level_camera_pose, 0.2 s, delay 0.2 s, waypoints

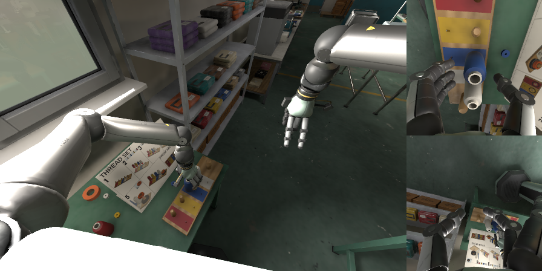R 335 426 424, 1 100 3, -16 3 -99, 34, tips 0 -27 145, 23 103 129, 0 25 147, -23 102 130. L -75 717 336, 0 100 0, -87 0 50, 75, tips 0 47 145, 23 -45 147, 0 -45 147, -23 -45 147. Base. Camera 1647, 0 75 66, 100 0 0
R584606356501600503484503401034t500500500i500500500m500500500r500500500 L481679334500600500413500550075t500500500i500500500m500500500r500500500 B500500500

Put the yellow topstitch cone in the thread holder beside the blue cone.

R583606356501600503484503401034i500499500r500501499 L475668329500600499414500550074r500499500
